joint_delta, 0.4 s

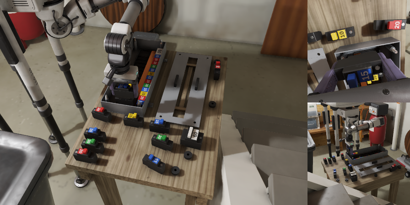R joints -26 105 86 128 76 84 -4, 529 -235 124, 1 0 -100, -99 14 -1, 75. Torso joints 602. Base. Camera 711 -937 856, -7 67 -74, 100 7 -4

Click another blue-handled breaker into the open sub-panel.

R307482471597501510608490 B500500500
